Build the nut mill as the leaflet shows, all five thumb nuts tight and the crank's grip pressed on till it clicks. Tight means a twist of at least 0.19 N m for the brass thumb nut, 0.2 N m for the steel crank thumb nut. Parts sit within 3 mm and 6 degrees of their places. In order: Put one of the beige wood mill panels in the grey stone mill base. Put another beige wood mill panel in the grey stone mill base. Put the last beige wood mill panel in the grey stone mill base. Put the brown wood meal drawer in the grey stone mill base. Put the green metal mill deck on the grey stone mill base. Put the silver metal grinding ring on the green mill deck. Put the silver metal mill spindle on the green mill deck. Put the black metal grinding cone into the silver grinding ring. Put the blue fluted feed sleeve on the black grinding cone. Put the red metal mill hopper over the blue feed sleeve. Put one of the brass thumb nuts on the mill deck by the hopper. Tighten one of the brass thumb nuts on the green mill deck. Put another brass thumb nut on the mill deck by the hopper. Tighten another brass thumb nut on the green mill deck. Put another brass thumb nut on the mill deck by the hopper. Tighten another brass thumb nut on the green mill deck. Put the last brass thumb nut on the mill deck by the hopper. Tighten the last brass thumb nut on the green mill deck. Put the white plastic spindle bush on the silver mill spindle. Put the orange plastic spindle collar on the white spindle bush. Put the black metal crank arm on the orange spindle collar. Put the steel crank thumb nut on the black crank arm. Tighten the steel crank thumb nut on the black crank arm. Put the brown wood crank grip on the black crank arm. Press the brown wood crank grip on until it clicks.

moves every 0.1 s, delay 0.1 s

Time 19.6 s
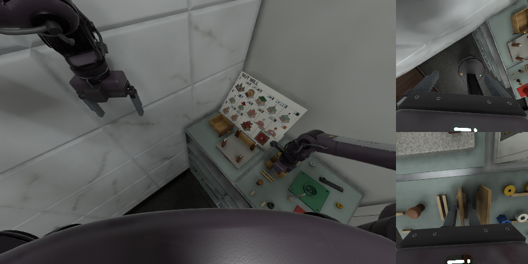C555 R601683312500600500579500561024e625560264 L441582320500600500600500505110e396503259

hold
hold
hold
hold
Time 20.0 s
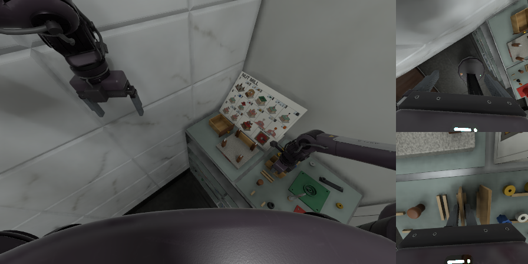C555 R601683312499600500579501561007e625561264 L441582320500600500600500505110e396503259

hold
hold
hold
R499487499
R497474499500497500500
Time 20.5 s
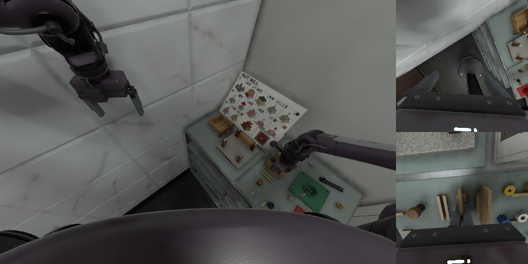C555 R601683311500600500579500561005e625560264 L441582320500600500600500505110e396503259

R486463498500487500500
R473459497500476499500
R462462499500465499500
R454468503500456500500e493491521
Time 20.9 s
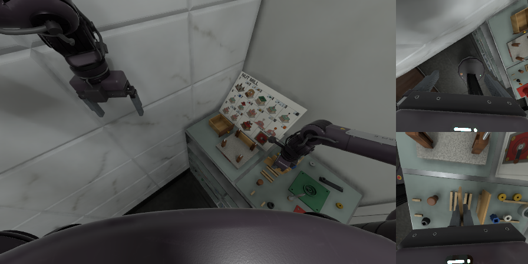C555 R593667311500600501561500579005e627557259 L441582320500600500600500505110e396503260

R456473512500452500500
R462476521500451500500
R467478527499452500500
R472479531500455500500
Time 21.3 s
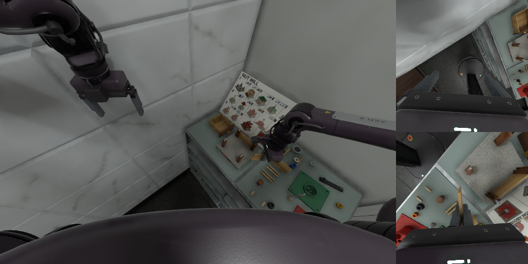C555 R576655318500600500492500600005e624553269 L441583320500600500600500505110e397503259

R479486532501461500500e477490533
R486495529501469500500e480491527
R493503519501481500500
R498509507500493500500
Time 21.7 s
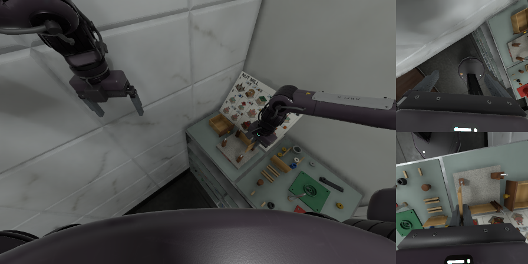C555 R567651331500600500442500582005e615549283 L441582320500600500600500505110e397503259

R499508500500498500500
R500503499
hold
hold
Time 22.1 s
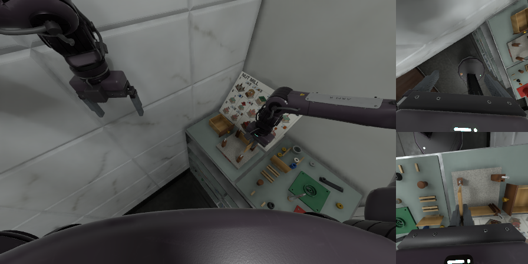C555 R567654332500600500439500580005e613550285 L441582320500600500600500505110e396503259

hold
R500509499
R500519498500499501500
R500519498
R500514499
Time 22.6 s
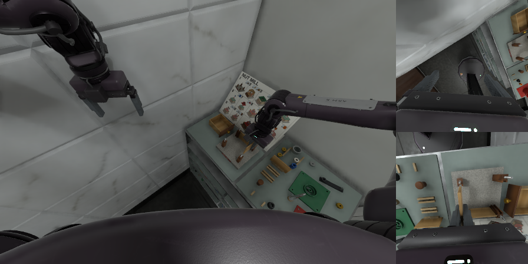C555 R567658332499600499439500579005e612552286 L441582320500600500600500505110e397503259

R500509499
R500506499
hold
hold
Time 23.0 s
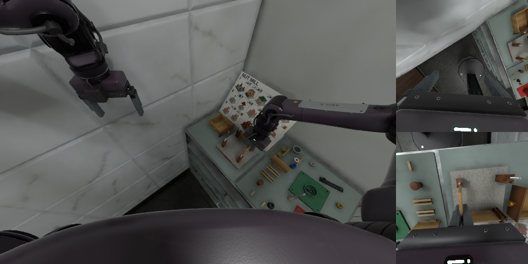C555 R567663333499600500439499579005e611554287 L441582320500600500600500505110e396503259

hold
hold
hold
hold
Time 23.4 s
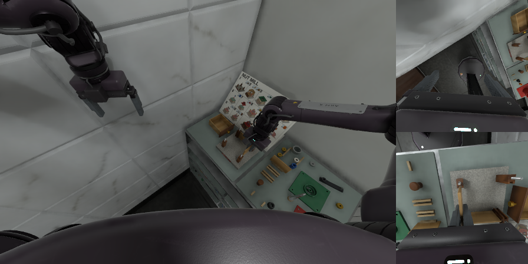C555 R567663332499600500439499579005e611554287 L441582320500600500600500505110e397503259

hold
R501499499
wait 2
R501509499
R501520499
R501526499
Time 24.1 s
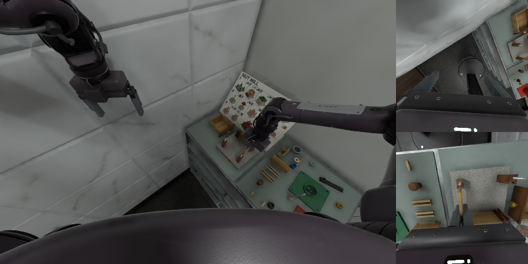C555 R568666332499600500439499579005e611555287 L441582320500600500600500505110e397503259

R501527499
R501522499
R501514499500500500510
R501506499500500500509
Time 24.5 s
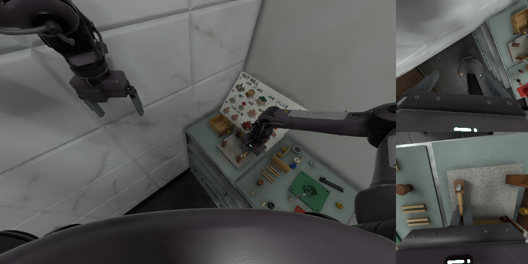C555 R568676332499600500439500579005e609560289 L441583320500600500600500505110e397503259

hold
hold
hold
hold
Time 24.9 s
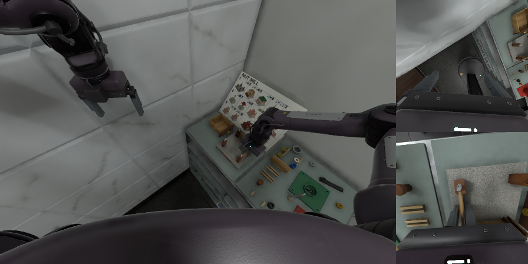C555 R568678332499600499439500579014e608561290 L441582320500600500600500505110e396503259

hold
R499499499
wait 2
R500488499e500492501
R500475499
R500463499
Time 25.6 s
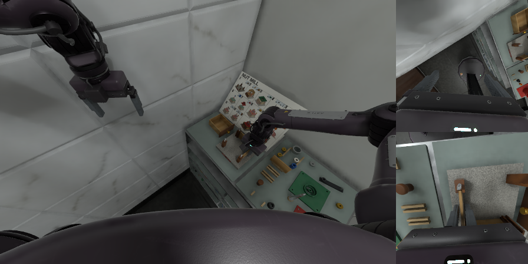C555 R568674332499600500439500579014e608560289 L441583320500600500600500505110e396503259

R501458497500501500500
R509464496500510500500
R520477492500521500510
R532492489499533500500
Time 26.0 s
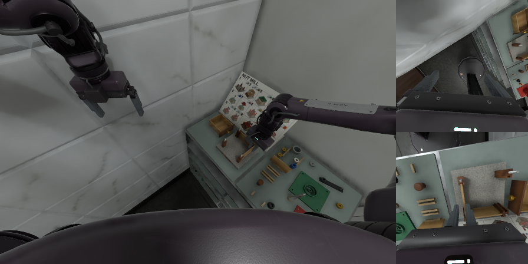C555 R571659331499600500448499585014e614553284 L441583320500600500600500505110e397503259

R541504486499542499500e517503477
R545511485499546499500e515504476
R544513486500546500500e514506475
R544515485500546500500e512507476
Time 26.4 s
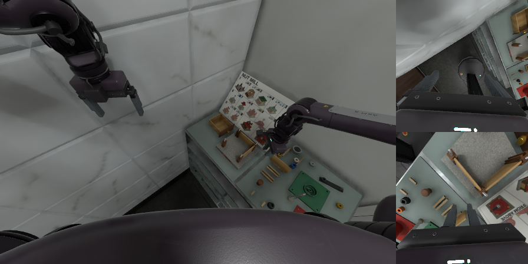C555 R588661326499600500509500600024e621554273 L441582320500600500600500505110e396503259

R542515485500545499500e509506480
R537513487500539499500e506504486
R530511489500532500500
R521507493500523500500
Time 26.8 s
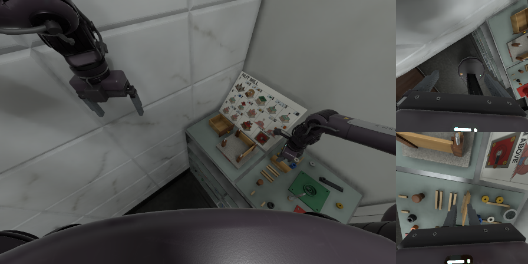C555 R606667321500600500566500575024e626556263 L441582320500600500600500505110e396503259

R512504495500515499500
R505501497500507499500
R502500498500502500500
hold
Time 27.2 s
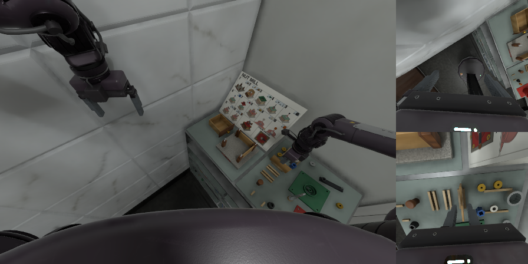C555 R611669319500600500579500561024e627557260 L441582320500600500600500505110e396503259

hold
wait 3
R498499499
R497499499
R498499499
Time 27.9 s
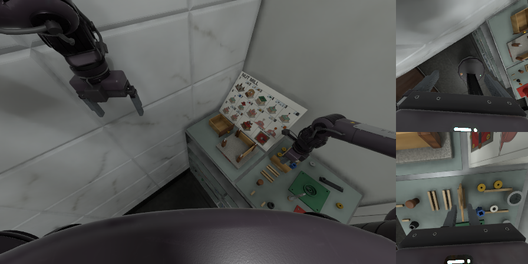C555 R611669319500600500579500561024e627557260 L441582320500600500600500505110e396503259

hold
hold
R499509499
R499519499
R499524498
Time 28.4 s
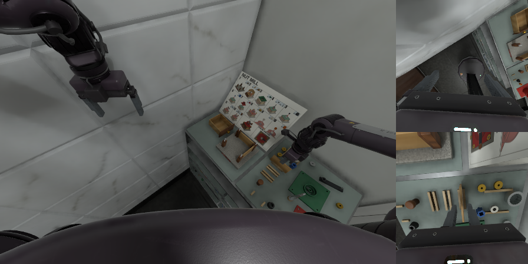C555 R611671319500600500579500561024e627557261 L441582320500600500600500505110e396503259

R498524499
R498519499
R499512499
R499505499
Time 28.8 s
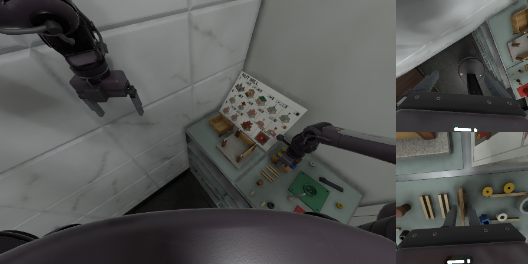C555 R610681319500600499579501561024e625561266 L441582320500600500600500505110e396503259

hold
R499499499
R500499499501500500476
hold
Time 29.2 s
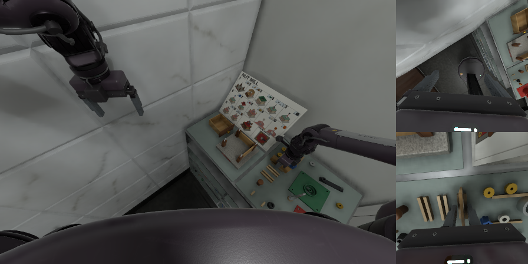C555 R610683319500600500579500561024e624562266 L441582320500600500600500505110e396503259

hold
hold
hold
hold
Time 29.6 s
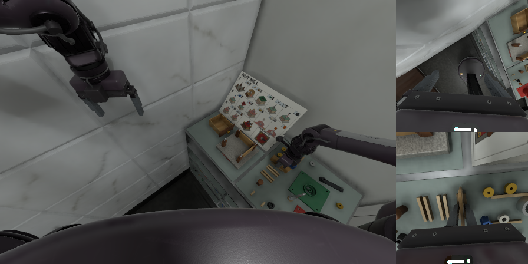C555 R610683319500600500579500561007e624561266 L441582320500600500600500505110e396503259

hold
hold
R498487499
R497474500500498500500
R489461505500493500500
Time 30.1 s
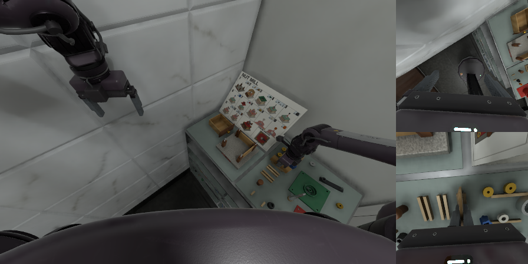C555 R610681319500600501579500561005e625561265 L441582320500600500600500505110e396503259

R480453510499486500500
R469453517499478499500e496487512
R461458522500473499500e491487524
R457463526500470500500e486489529
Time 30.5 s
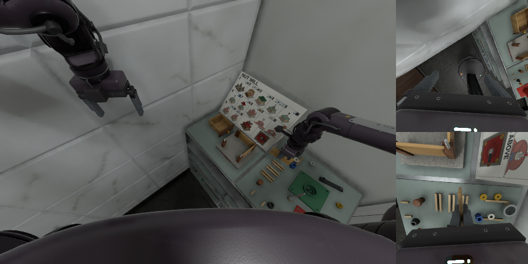C555 R602663324500600500565500576005e626556264 L441582320500600500600500505110e396503260

R455468527499468500500e483489535
R454475526500467500500e478489537
R454482526500467500500
R455491525500467500500
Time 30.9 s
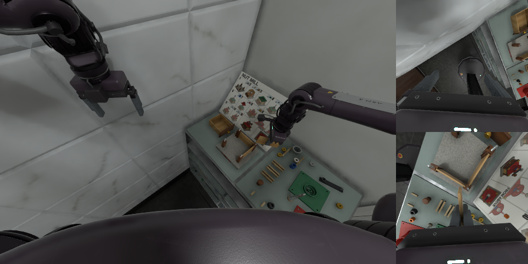C555 R583649335500600500522500597005e619551277 L441583320500600500600500505110e396503259

R454498526500467501500
R453503527501467501500
R452505527501466501500
R458507523501470500500e457499530
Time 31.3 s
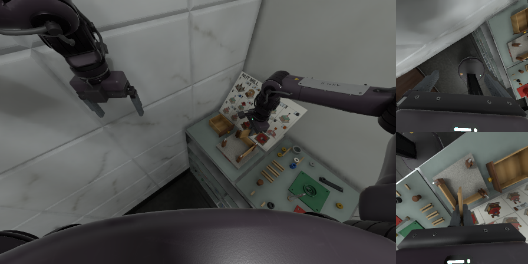C555 R563648347499600499472500596005e605550293 L441583320500600500600500505110e396503259

R468508518501477500500
R482508510501486500500
R494510502
R501507499
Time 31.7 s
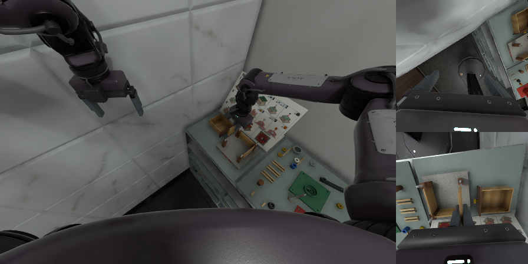C555 R549651355499600499440500580005e591549302 L441582319500600500600500505110e397502258

R501503499
hold
hold
hold
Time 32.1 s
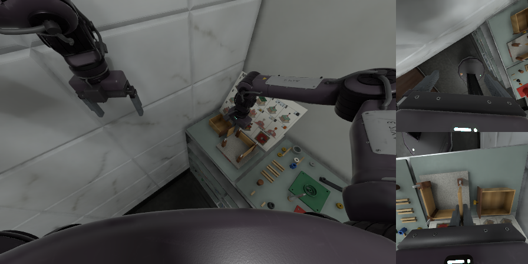C555 R549654356499600500440500580005e590551303 L441582319500600500600500505110e396503259

R500509499500499500500
R501519499
R501520498500499500500
R501514499
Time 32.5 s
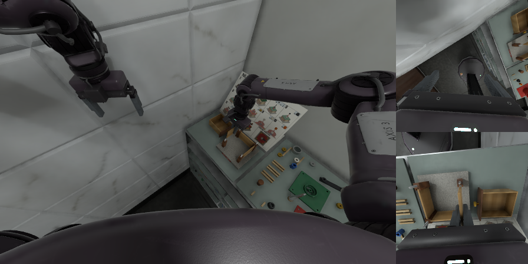C555 R549658356499600500439500579005e589553303 L441582320500600500600500505110e397503259

R501509499
R500505498
R500502498
hold
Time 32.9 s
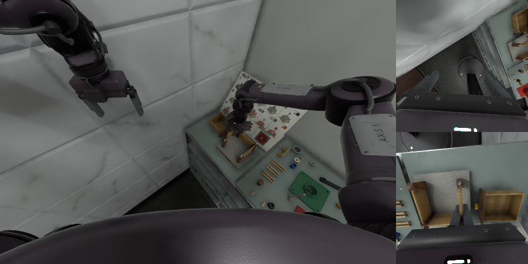C555 R549663356499600500439500579005e588556303 L441582319500600500600500505110e397502259

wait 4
R501499499
hold
hold
hold
R501509499
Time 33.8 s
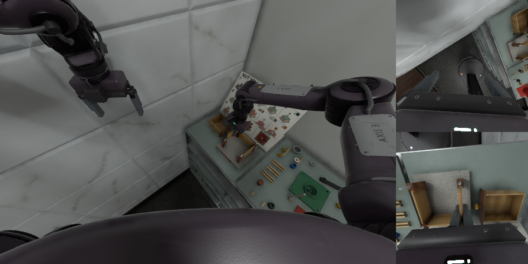C555 R549663356499600500438500579005e588556304 L441582319500600500600500505110e397503259

R501520499
R501526499
R501527499
R501521499
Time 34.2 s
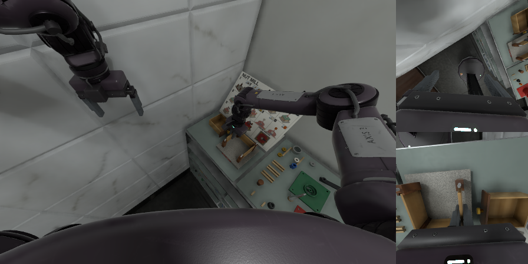C555 R549672356499600499438500579005e586560304 L441582320500600500600500505110e397503259

R501513499500500501510
R501505499500500500509
R501501499
hold
